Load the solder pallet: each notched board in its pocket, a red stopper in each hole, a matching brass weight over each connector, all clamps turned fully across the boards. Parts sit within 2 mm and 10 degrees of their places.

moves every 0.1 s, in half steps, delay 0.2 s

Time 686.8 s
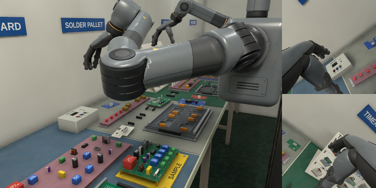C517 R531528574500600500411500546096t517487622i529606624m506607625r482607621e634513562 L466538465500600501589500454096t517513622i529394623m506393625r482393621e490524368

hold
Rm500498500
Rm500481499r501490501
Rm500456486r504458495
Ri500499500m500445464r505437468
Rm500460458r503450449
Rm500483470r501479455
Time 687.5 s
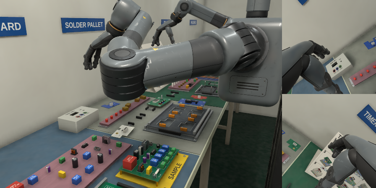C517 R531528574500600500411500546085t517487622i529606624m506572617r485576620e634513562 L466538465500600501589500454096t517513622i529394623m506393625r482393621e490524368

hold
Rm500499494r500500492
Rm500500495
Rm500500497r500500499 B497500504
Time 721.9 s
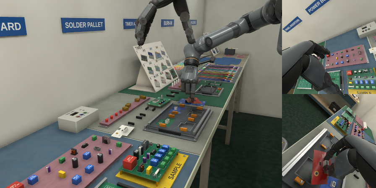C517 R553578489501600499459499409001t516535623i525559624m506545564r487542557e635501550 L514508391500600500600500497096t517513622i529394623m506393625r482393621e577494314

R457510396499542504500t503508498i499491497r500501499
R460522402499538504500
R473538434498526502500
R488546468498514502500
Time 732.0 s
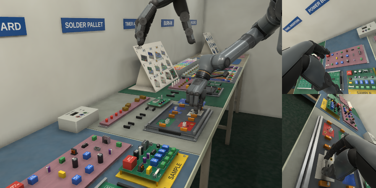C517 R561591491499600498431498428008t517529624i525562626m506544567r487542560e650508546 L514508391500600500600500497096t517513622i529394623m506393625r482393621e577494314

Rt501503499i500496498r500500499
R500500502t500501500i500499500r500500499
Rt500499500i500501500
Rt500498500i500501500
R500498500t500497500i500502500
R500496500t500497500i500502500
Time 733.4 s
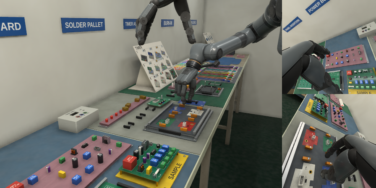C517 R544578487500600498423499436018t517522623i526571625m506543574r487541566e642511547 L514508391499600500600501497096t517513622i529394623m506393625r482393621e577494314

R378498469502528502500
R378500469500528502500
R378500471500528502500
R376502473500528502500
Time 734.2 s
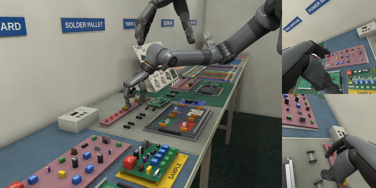C517 R489578475500600499404500472018t517522623i526571625m506543575r487541567e597534522 L514508391500600500600500497096t517513622i529394623m506393625r482393621e577494314

R395514476501516504500
R440538487
R481546498500504502500
R499528504500502502500
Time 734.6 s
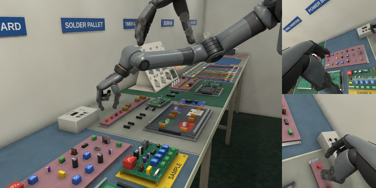C517 R465580469501600500401501485019t517522623i526571625m506543575r487541567e576528502 L513508391500600500600500497096t517513622i529394623m506393625r482393621e577494314

hold
hold
hold
hold
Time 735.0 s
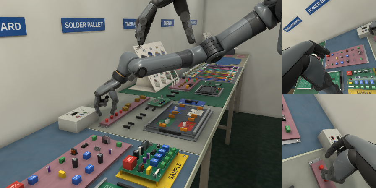C517 R464585469500600500401500486019t517522623i526571625m506543575r487541567e574528498 L514508391500600500600501497096t517513622i529394623m506393625r482393621e577494314

R501518504t500502500i500496499
R499532506t500504500i499493499
R500532502t500504500
R500522498t500504500i500496500
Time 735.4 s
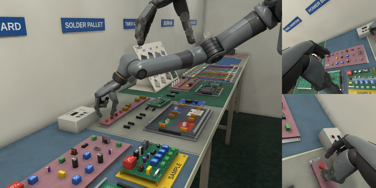C517 R464588470500600500401500486016t517523623i525568625m506543575r487541567e574528497 L514508391500600500600500497096t517513622i529394623m506393625r482393621e577494314

R500512500t500504500i500497500
Ri500496500
Rt500504500i500496500
Rt500504500i500496500
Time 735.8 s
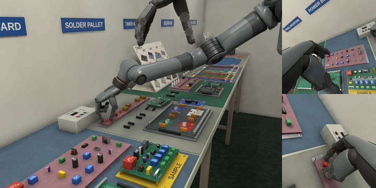C517 R464592470500600500401500486008t517528623i525562625m506543575r487541567e574529495 L513508391500600500600500497096t517513622i529394623m506393625r482393621e577494314

Rt500504500i500496500
Rt500504500i500496500
Rt500504500i500496500
Rt500501500i500499500
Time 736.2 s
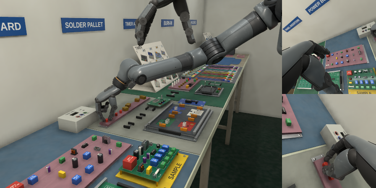C517 R464592470500600500401500486002t517532623i524558625m506543575r487541567e574529495 L514508391500600500600500497096t517513622i529394623m506393625r482393621e577494314

Rt501504499i500495498m500500499r500500498
R500496500t501506498i500493497m500500497r500500497
R500486500r500500497
R500462500t501508498i499493498m500500497r500500497
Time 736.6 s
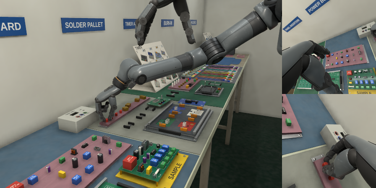C517 R464592470500600500401500486000t517533624i524556625m506543574r487541566e574529495 L514508391500600500600500497096t517513622i529394623m506393625r482393621e577494314

R508442500500498500500m500500497r500500497
R542438498500490500500m500500497r500500497
R582448494498480500500
R611470492498472500500m500500497r500500497e574526585
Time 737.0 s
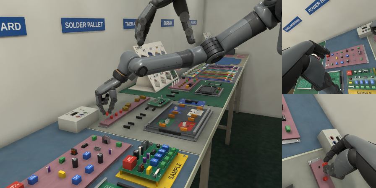C517 R465582470500600500401500485000t516534623i524556625m506544570r487541562e575528499 L513508391500600500600500497096t517513622i529394623m506393625r482393621e577494314

R624490490498466500500e584520583
R630500488498462500500m500500497r500501498
R628504489498462500500
R626516487498464498500
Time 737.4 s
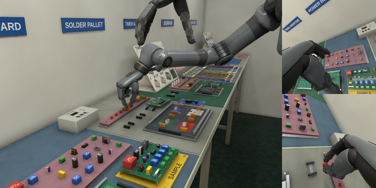C517 R490577468498600499407498464000t516534623i524556625m506544567r487541559e590534516 L514508391500600500600500497096t517513622i529394623m506393625r482393621e577494314

R618530489498466498500t503507498m500501499r500501499
R578548493498476498500
R534556495498488498500
R508540498500494498500
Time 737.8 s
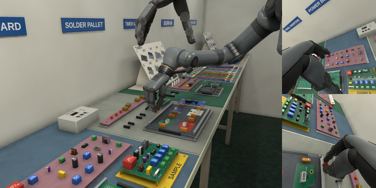C517 R516581465498600498419497441000t516534623i524556625m506544565r487542557e609534528 L514508391500600501600500497096t517513622i529394623m506393625r482393621e577494314

hold
R500502500
hold
hold
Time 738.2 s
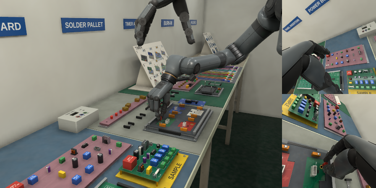C517 R517588465498600497422497438000t516534623i524556625m506545565r486542557e613535529 L513508391500600500600500497096t517513622i529394623m506393625r482393621e577494314

hold
R498508500498500498500
R498514502497500496500
R498510502497500496500
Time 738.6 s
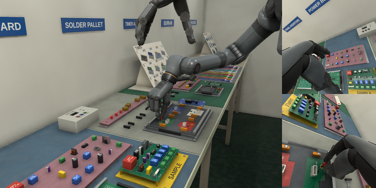C517 R518588465498600497422497438000t516534623i524556625m506545565r486542557e612535529 L514508391500600500600500497096t517513622i529394623m506393625r482393621e577494314

R498506500
R498504498
R498504498
hold
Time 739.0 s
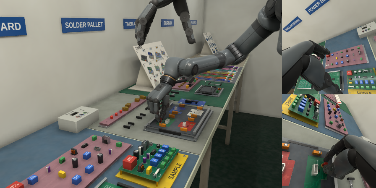C517 R517590465501600495421498438000t516534623i524556625m506545565r486542557e612535528 L514508391500600500600500497096t517513622i529394623m506393625r482393621e577494314

R500504500
hold
hold
Rt502505499i500494498
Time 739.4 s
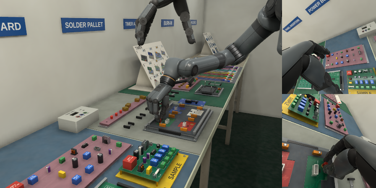C517 R517590465500600495421497438000t516535623i524556625m506545565r486542557e612536528 L514508391500600500600500497096t517513622i529394623m506393625r482393621e577494314

Rt501502500i500498500
Rt500499500i500501500
Rt500499500i500501500
Rt500498500i500502500
Rt500498500i500502500
Rt501494500i501507500m500500502r500499501
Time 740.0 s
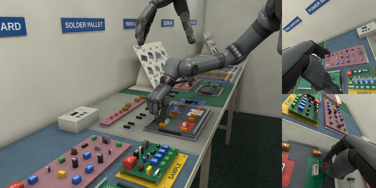C517 R517590465500600495421497438001t516533624i524557625m506545565r486542557e612536528 L514508391500600500600500497096t517513622i529394623m506393625r482393621e577494314

Rt500491500i501510500m500499505r500499505
Rt500494500m500499507r500499505
Rm500500506r500499506
Rm500500505r500499505
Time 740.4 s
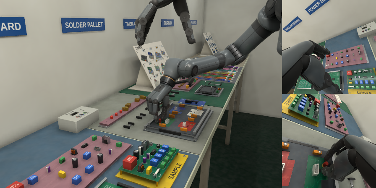C517 R517591465501600495421498438010t517527624i525564625m506544567r487541559e612536528 L514508391500600500600500497096t517513622i529394623m506393625r482393621e577494314

hold
Rr500500502
hold
hold
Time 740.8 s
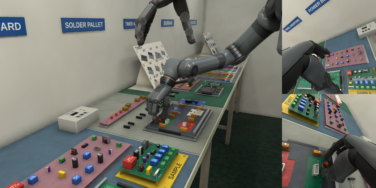C517 R517591465501600495421498438015t516524624i525568625m506543574r487540566e612536528 L514508391500600500600500497096t517513622i529394623m506393625r482393621e577494314

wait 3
R502498500
R502490500
R500482502502500500500
R503474505509500494500
R508472511514500489500
R514484518516500489500
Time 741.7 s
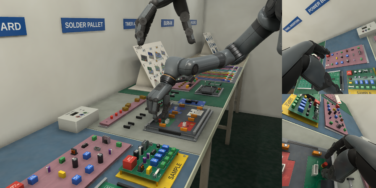C517 R517589465501600496421498438015t516524624i525568625m506543574r487540566e612535529 L514508391500600500600500497096t517513622i529394623m506393625r482393621e577494314

R516498519512498489500
R511508514507500493500
R503512505504500497500
R498516498
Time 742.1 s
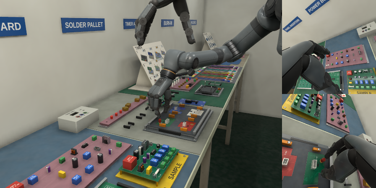C517 R520585469509599506422511438015t516524624i525568625m506543574r487540566e609532530 L514508391500600500600500497096t517513622i529394623m506393625r482393621e577494314

R495518497
R500516498i500502500
hold
Ri500505500
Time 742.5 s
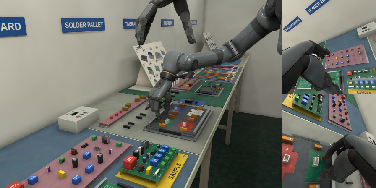C517 R520588469509599508422512438014t516524624i525566625m506543574r487540566e608533530 L514508391499600500600501497096t517513622i529394623m506393625r482393621e577494314

Ri501506501
R502508502
R503500504i501506502
R505488503i501507502
R498468502500502500500
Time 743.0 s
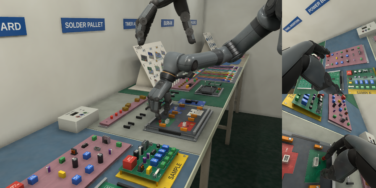C517 R520588469509599507422512438014t516524624i525566624m506543574r487540566e608533530 L514508391500600500600500497096t517513622i529394623m506393625r482393621e577494314

R484452503498506502500i500499500
R447458509498516502500i500497499
R407474514497526505500i500497499
R387488516495532507500
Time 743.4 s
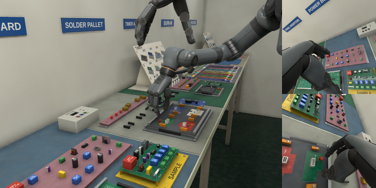C517 R520583470509599507421512439017t516524624i526572626m506543574r487540566e608531531 L513508391500600500600500497096t517513622i529394623m506393625r482393621e577494314

R385498517495534507500i500499500
R387500518498536509500
R389500518498536509500
R387500516498534509500
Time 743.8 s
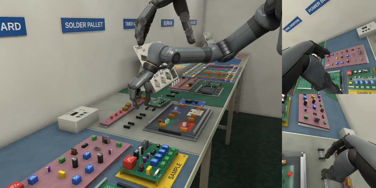C517 R499578473507600503410508456015t516524624i526569625m506543574r487540566e595532523 L513508391500600500600500497096t517513622i529394623m506393625r482393621e577494314

R391506515500528508500
R427528510501518506500
R471544506
R495532503501502504500
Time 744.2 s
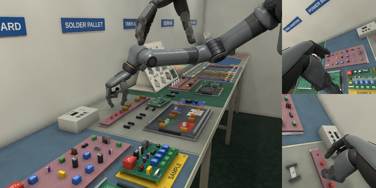C517 R472579477502600500402502483015t516524624i525569625m506543574r487540566e580529509 L514508391499600500600501497096t517513622i529394623m506393625r482393621e577494314

hold
R502502500
hold
hold
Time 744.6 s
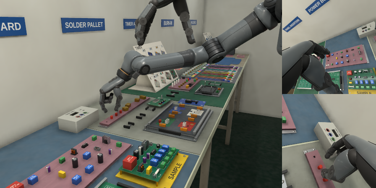C517 R468585478500600500401500486015t516524624i525569625m506543574r487540566e578529505 L514508391500600500600500497096t517513622i529394623m506393625r482393621e577494314

hold
R500518500t501505500i500496500
R500536500
R500534500i499495500
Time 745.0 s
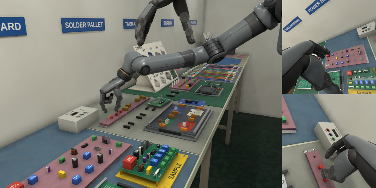C517 R468585478500600500401500486015t516524624i525569625m506543574r487540566e578530505 L513508391500600500600500497096t517513622i529394623m506393625r482393621e577494314

R498522500t500504500i500495500
R500512500t500504500i500495500
Rt500504500i500495500
Rt500504500i500495500
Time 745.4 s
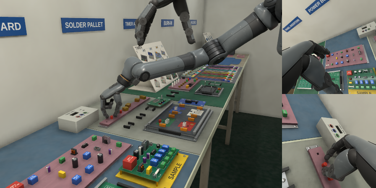C517 R468592478500600500401500486007t517530624i525563625m506543574r487540566e578531502 L513508391500600500600500497096t517513622i529394623m506393625r482393621e577494314

Rt500504500i500495500
Rt500505500i500494500
Rt500503499i500496499
Rt501507498i500493497m500500497r500500497
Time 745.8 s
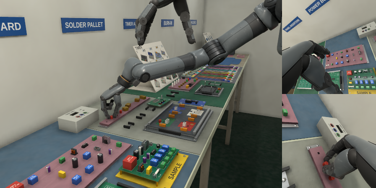C517 R468592478500600500401500486001t517533624i524558625m506543574r487540566e578531502 L514508391500600500600500497096t517513622i529394623m506393625r482393621e577494314

Rt501507497
R500500500t501510497i499492497m500500497r500500497
R500496500t502509498m500500497r500500497
R500486500
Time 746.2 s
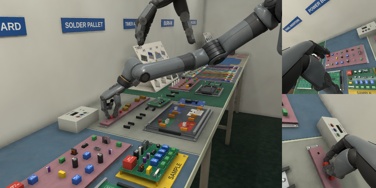C517 R468592478500600500401500486000t516534624i524556625m506544572r487540564e578531502 L514508391500600500600500497096t517513622i529394623m506393625r482393621e577494314

R500464500i499491497m500500497r500500497
R506446501500502500500
R534438508500508500500m500500497r500500497e528502548
R568442515500516500500
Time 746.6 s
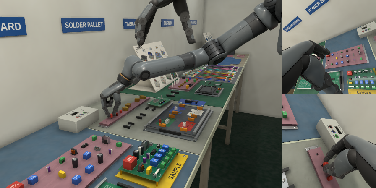C517 R468588478500600500401500486000t516535624i524556625m506544569r487540561e578530503 L513508391500600500600500497096t517513622i529394623m506393625r482393621e577494314

R598464521500526500500
R613488525498532500500t503508498m500501498r500501499
R617500526498536500500
R617502524500538500500
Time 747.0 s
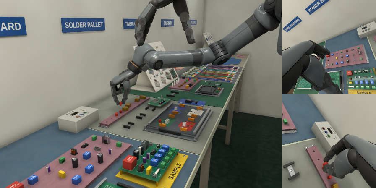C517 R481577480499600500400499498000t516535624i524556625m506544566r487540558e589534515 L513508391500600500600500497096t517513622i529394623m506393625r482393621e577494314

R616502522500538500500
R615502524500538500500e591520515
R615504524500538498500e590514511
R617506524500538498500e593512506
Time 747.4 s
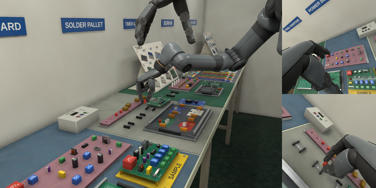C517 R507577485497600499403498526000t516535624i524556625m506545564r487541557e611542521 L513508391500600500600500497096t517513622i529394623m506393625r482393621e577494314

R614518522502534500500e596508501
R604532520502530500500e593502498
R568548513500520500500e566500493
R530556506500512498500e531504490
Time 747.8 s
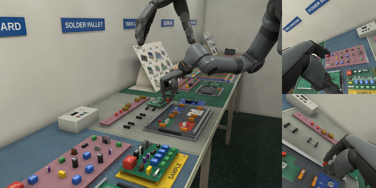C517 R532578490496600500414497551000t516535624i524556625m506545564r487541557e633544523 L514508391500600500600500497096t517513622i529394623m506393625r482393621e577494314

R509538502
R502514500
hold
hold
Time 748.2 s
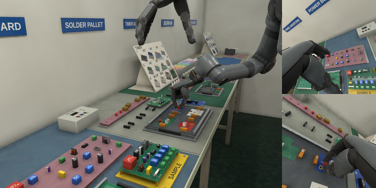C517 R541587492497600500420497560000t516535624i524556625m506545564r487541557e642544521 L514508391500600500600500497096t517513622i529394623m506393625r482393621e577494314

R504506497
R504514497498500500500
R502512498t504509498r500501500
R500508500
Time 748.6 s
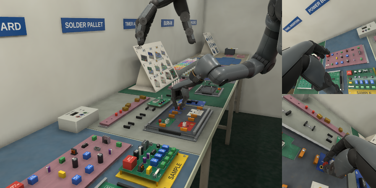C517 R541588492497600501420497560000t516535624i524556625m506545564r487541557e642545521 L514508391500600500600500497096t517513622i529394623m506393625r482393621e577494314

R500504502
R500504502
hold
R500502500
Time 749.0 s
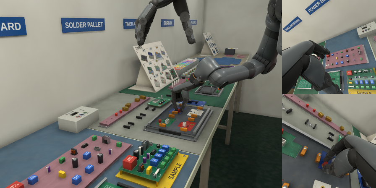C517 R542590492497600500420498560000t517535624i524556625m506545564r487542557e643545521 L514508391500600500600500497096t517513622i529394623m506393625r482393621e577494314

hold
R500502500
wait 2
Rt501504499i499495499
R500500500t500499500i500499500
Ri500501500
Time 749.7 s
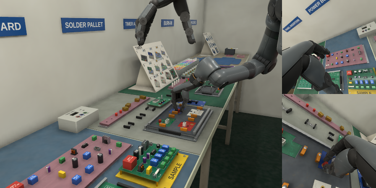C517 R542590492497600500420498560000t517535624i524556625m506545564r487542557e643545521 L514508391500600500600500497096t517513622i529394623m506393625r482393621e577494314

Rt500499500i500502500
Rt500498500i500502500
Rt500497500i500503500
R500492500t501493499i501508499m500499504r500499503
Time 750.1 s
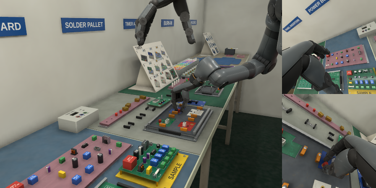C517 R542590492497600500420498560002t517533624i524558626m506545564r487542557e643545521 L514508391500600500600500497096t517513622i529394623m506393625r482393621e577494314

R500482500498500498500t500492499i501510499m500499507r500498506
R506474499494500491500m500499507r500498506
R511472496493500485500m500500506r500499505
R521482492493500483500i500501500r500500503
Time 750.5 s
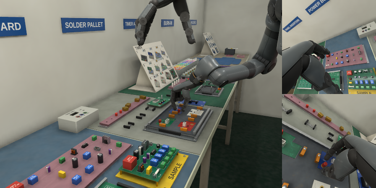C517 R542589492497600499420499560011t517527623i525565625m506544568r487541560e643545521 L514508391500600500600500497096t517513622i529394623m506393625r482393621e577494314

R524496489493500485500r500500502
R517506493
R506512499m500500501r500500501
R498516502
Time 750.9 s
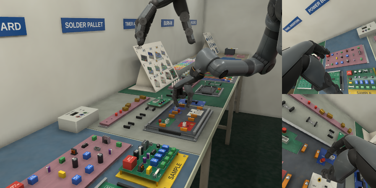C517 R546585490509599493421511560016t517524623i526569625m506543574r487540566e642545521 L514508391500600500600500497096t517513622i529394623m506393625r482393621e577494314

R495518503
hold
R500508500500500498500i500502501
Ri500503501
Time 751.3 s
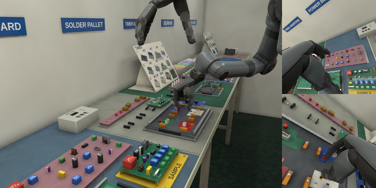C517 R547587490509599493421512560016t517524623i525568625m506543575r487540566e642545520 L514508391500600500600500497096t517513622i529394623m506393625r482393621e577494314

hold
Ri500504501
R504500497i500505501
R504488497i500505502
R497466496i500504501e487496509
R483448497500498500500i500499500
